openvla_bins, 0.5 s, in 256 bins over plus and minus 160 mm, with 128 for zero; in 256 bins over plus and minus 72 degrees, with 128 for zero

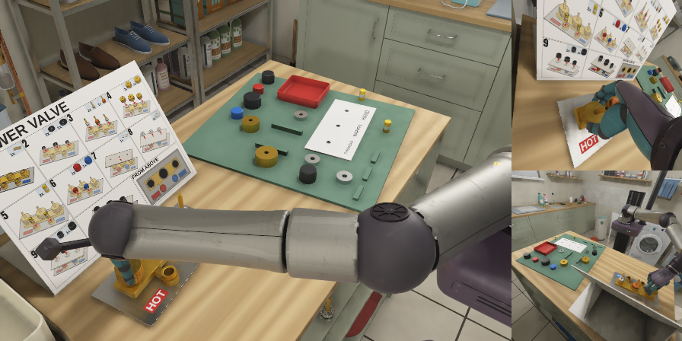R -233 174 816, -1 78 63, -28 -61 74, 39, tips 13 18 124, 24 72 125, 5 72 125, -10 43 55, -22 42 51. Base. Camera 1577, 0 -77 -64

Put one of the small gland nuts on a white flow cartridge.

128 128 128 129 144 141 63 128 129 127 128 128 128 128 128 128 128 128 128 128 128 128 128 128 128
